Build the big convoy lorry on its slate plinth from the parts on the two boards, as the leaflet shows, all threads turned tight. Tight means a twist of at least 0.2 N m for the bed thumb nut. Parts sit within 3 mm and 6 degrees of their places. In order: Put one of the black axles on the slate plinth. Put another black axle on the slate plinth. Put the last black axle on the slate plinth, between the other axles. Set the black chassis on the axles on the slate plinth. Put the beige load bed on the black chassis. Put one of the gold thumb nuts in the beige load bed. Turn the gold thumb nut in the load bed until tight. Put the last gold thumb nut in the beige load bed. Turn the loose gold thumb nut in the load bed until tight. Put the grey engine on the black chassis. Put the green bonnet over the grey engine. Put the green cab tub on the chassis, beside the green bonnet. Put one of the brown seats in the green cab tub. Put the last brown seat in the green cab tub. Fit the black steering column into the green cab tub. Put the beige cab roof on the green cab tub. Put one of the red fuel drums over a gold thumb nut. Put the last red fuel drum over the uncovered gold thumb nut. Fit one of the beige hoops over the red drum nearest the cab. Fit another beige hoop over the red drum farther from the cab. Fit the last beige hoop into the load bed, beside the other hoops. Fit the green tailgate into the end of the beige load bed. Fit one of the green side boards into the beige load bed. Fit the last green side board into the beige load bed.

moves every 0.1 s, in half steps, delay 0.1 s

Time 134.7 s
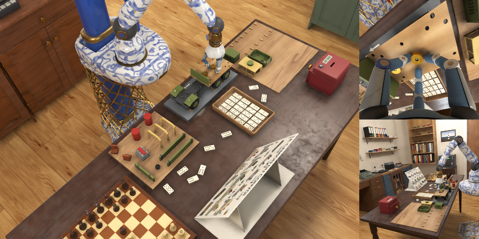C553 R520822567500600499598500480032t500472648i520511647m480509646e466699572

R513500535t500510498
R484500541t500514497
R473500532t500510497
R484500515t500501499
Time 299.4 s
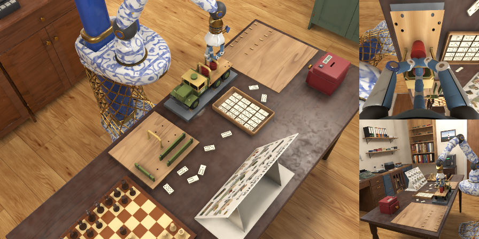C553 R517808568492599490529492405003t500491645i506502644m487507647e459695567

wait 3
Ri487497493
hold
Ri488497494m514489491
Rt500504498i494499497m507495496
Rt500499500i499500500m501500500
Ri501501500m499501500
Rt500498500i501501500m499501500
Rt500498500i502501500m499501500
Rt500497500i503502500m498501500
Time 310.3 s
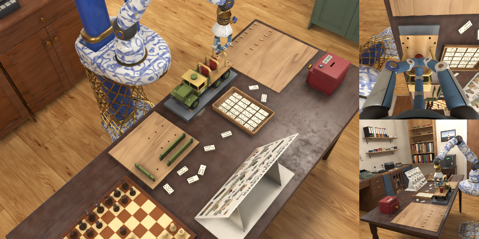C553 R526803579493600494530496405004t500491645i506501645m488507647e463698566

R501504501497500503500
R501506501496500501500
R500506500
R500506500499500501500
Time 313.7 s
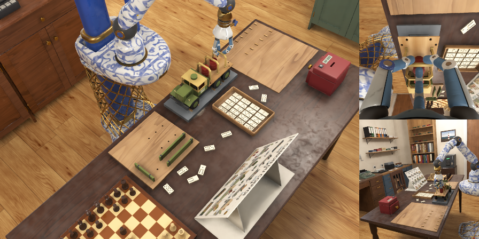C553 R526804578491599491531494405027t500479647i518510647m481511647e464698567

R475468457500490497500t500483500i515509500m485509500
R466484443500488497500t500482500i516510500m484509500
R462494439500486497500t500482500i516510500m483510500
R461498438501486496500t500482500i517510500m483510500
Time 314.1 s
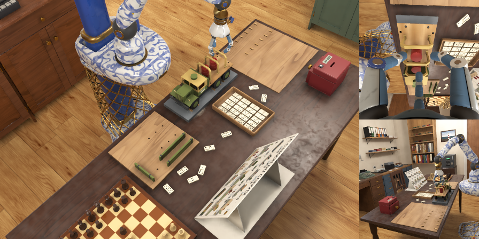C553 R521799569495599491537494407067t500457647i536521647m464520647e454693565

R461498438501486496500t500482500i517510500m483510500
R462498436500486497500t500482499i517510499m484509499
R462498436501486499500t500483499i516509499m484509499
R462498436501486499500t500484500i516509499m484509499
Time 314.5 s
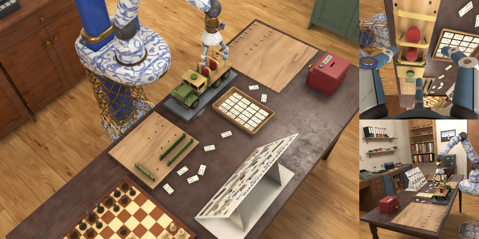C553 R513799556499600491547493412114t500434647i556532647m444532647e446689564

R461498438501486496500t500488500
R461498438501486496500
R462498436500486497500m498501500
R462498436500486497500
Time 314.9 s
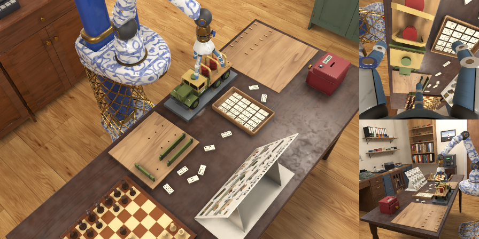C553 R505798543503600493556493417142t500420647i569540646m431540646e439687563

R462498436500486497500
R461498438501486496500
R462498436503486497500
R462498436503486497500
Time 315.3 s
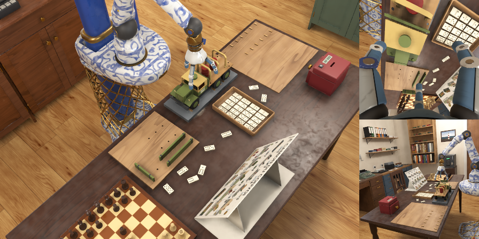C553 R497798529506600494564492423142t500420646i570540646m430540646e434687561

R462498436503486497500
R462498436500486497500
R462498436500486497500
R461498438503486497500
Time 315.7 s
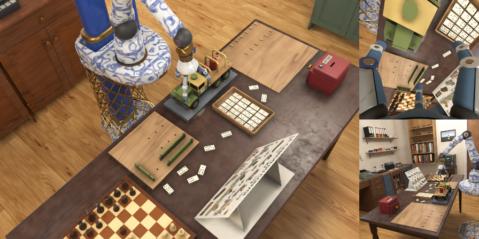C553 R489797516509600497571491431142t500420646i570540646m430540646e431687558

R461498435503486497500e480508466
R462500436503486497500
R462500436501486496500
R462500436501486496500
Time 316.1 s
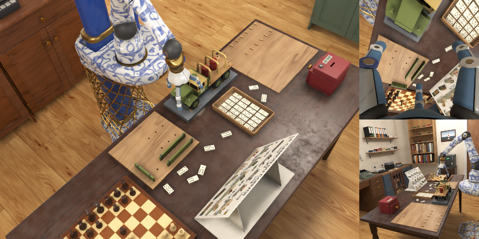C553 R481797502512599500578491438142t500420646i570540646m430540646e428689550

R461504438503486497500
R464508438503486497500
R464512438501484499500
R464518438501486499500
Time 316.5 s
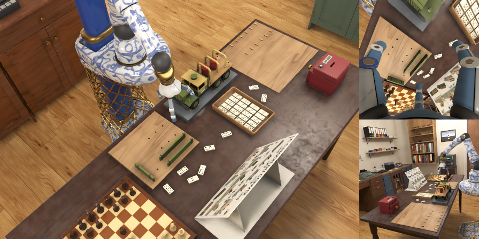C553 R473798489514599504584490447142t500420646i570540646m430540646e424693541

R464522440503488497500
R465526442503488497500
R466530443501488499500
R466536443501488499500
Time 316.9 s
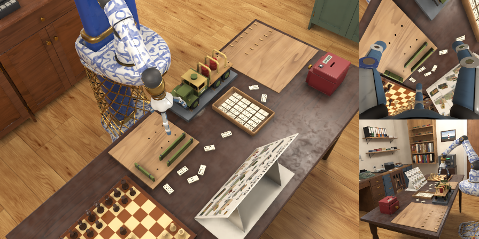C553 R467802478515599507588490454142t500420646i570540646m430540646e422698533

R468538445501488499500
R469540446501488499500
R471540448503488497500
R471542448503488497500
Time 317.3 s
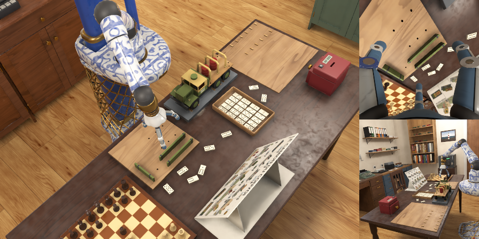C553 R459811465516598511592489463142t500420646i570540646m430540646e418709519

R468542448501490499500
R469542449501490499500
R471542448501488499500
R469542446501488499500
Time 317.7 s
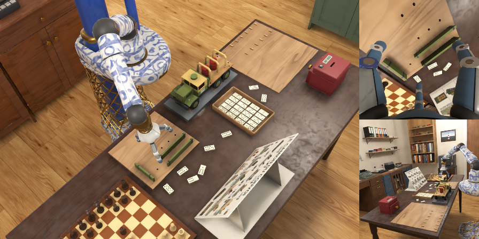C553 R453820454516597515595489471142t500420646i570540646m430540646e416722509

R469540449501488499500
R472536455501490499500
R478530463500492500500
R487518479
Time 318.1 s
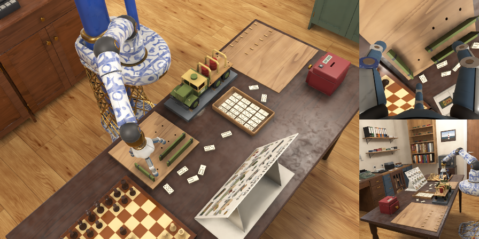C553 R446828443516597519597488479142t500420646i570540646m430540646e415735502

R496506493
hold
hold
hold
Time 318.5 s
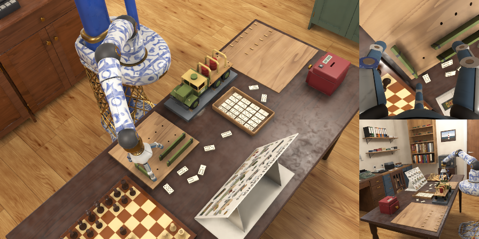C553 R445830442515597518597488480142t500420646i570540646m430540646e415736502

hold
hold
R500512500500500497500
R501524501
R501530501
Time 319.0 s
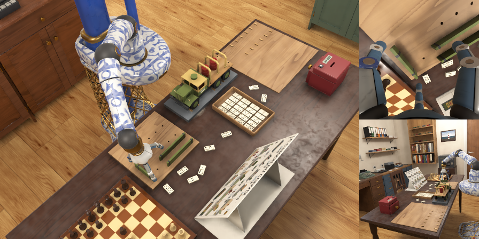C553 R445833442517597518597487480142t500420646i570540646m430540646e415737501

R500526500
R500516500
hold
hold
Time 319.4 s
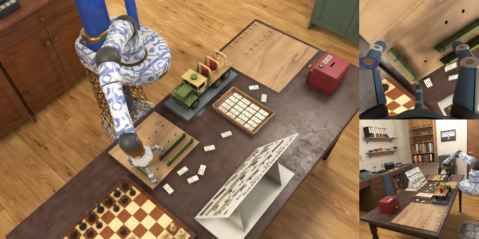C553 R446836442517597518597487480142t500420646i570540646m430540646e415739500

Rt500504500i497498500m503498500
Rt500510500i492495500m508496500
Rt500513500i489494500m511494500
Rt500510500i489494500m511494500
Rt500499500i496498500m499500500
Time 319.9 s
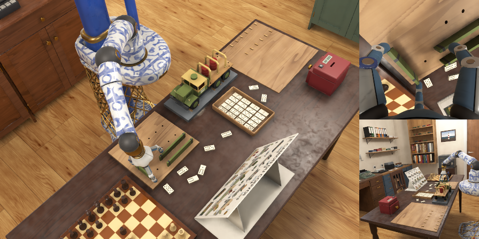C553 R446836442517597518597487480128t500428647i562536647m437537646e415739500

Rt500496501m502497501
Rt500501502i496497501m507494502
Rt500507502i490494501m513492502
R500500500t500511502i488493501m513492502
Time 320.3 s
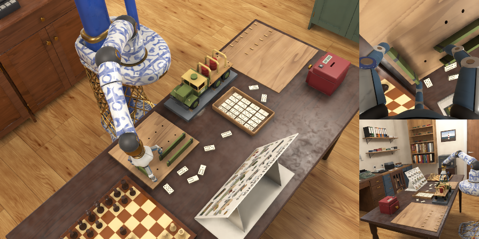C553 R446836442517597518597487480123t500426647i556532647m440535647e415739500

Rm511492502
Rt500513501i492496500m513489501
Rm513488501
Rt500511501
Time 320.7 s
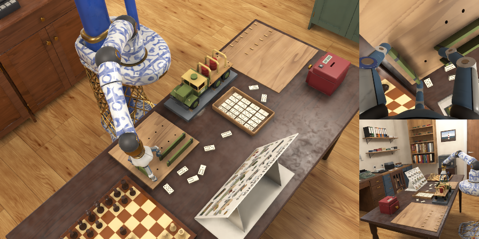C553 R445836442517597518597487480112t500428647i544526648m442537647e415739500

Rt500508501i501501500m510488501
R500492497t500506501i505503500m507490501
R499482499t501505501i507504500m505491501
R499460499t501504501i507504500m504492501
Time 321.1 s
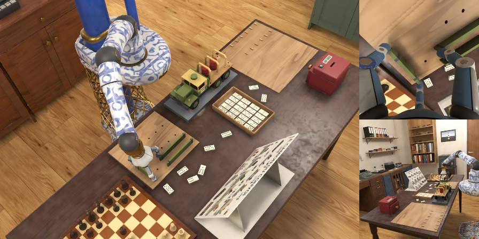C553 R445836441517597518597487479112t500428646i544526648m442537646e415739500

R499436499t500504501i506503500m503493501
R499404499t500503501m503494501
R501380504t500508501i499499500m506492501
R514378526t500512502i493496500m511489502
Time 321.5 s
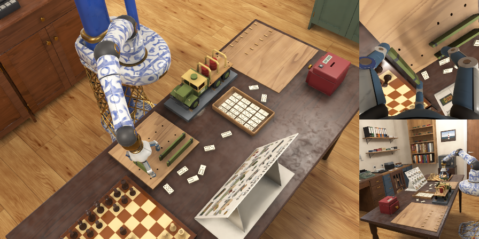C553 R445819441517597518597487480119t500426646i551530648m440536646e415729505

R529394552501500499500t501513502i491495500m513488502e496420547
R549430584e498416558
R565464608t501511502m513486502
R573484619503500500500t501508501i501500500m509487501
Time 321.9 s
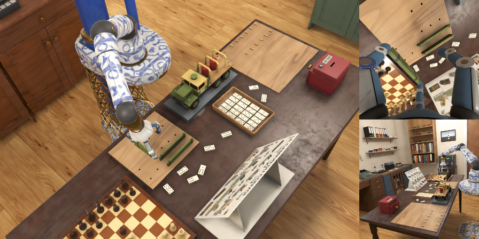C553 R453801454517597517597486480111t500429647i543525648m442537646e415711517

R574486621504502499500t501506501i504502500m506488501
R573486622t501505501i507504500m504491501
R573486622t501504501i507504500m504493501
R574486621i506504500m504494501
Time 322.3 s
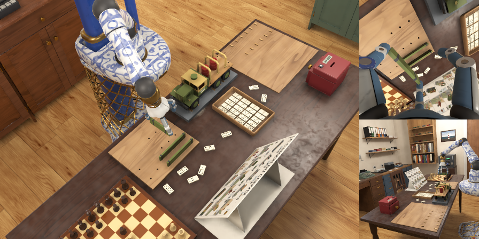C553 R468798479518597518597486479115t500427646i548527648m441536646e420698531

R574486621504500499500i503502499
R574486621t501509502i497499500m507491502
R574486621t501513502i492495500m512488502
R574486621i491495500m513487502
